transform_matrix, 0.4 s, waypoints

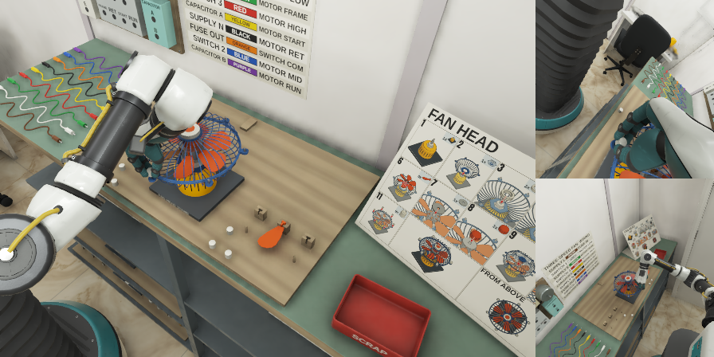R 385 -376 159, 0 0 -100, -7 100 0, 4, tips 15 35 124, 23 54 125, 6 55 125, -10 42 56, -22 42 51. Base. Camera 18 -861 731, 60 35 -72, 52 -85 1
matrix: -0.998 -0.069 0.000 0.385 -0.069 0.998 0.004 -0.376 -0.001 0.004 -1.000 0.159; gripper: 0.004; thumb: 0.015 0.035 0.124; index: 0.023 0.054 0.125; middle: 0.006 0.055 0.125; ring: -0.010 0.042 0.056; little: -0.022 0.042 0.051
base: 0.000 0.000 0.000

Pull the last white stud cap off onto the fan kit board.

matrix: -0.999 -0.051 -0.009 0.385 -0.051 0.999 -0.007 -0.330 0.009 -0.007 -1.000 0.175; gripper: 0.000; thumb: 0.015 0.044 0.121; index: 0.023 0.050 0.123; middle: 0.006 0.051 0.123; ring: -0.011 0.043 0.056; little: -0.021 0.041 0.051
